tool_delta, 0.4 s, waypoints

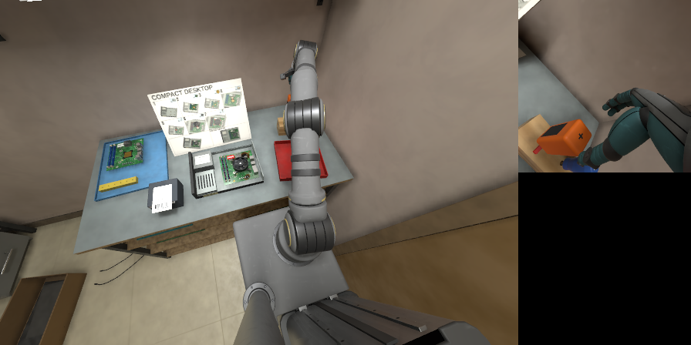R 155 477 722, 18 98 2, -16 1 99, 70, tips 13 -2 104, 18 81 105, 3 80 105. Base. Camera 744, 0 86 50, 100 0 0

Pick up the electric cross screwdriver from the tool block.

R493505501499500500499t500500500i500500500m500500500 B500500500
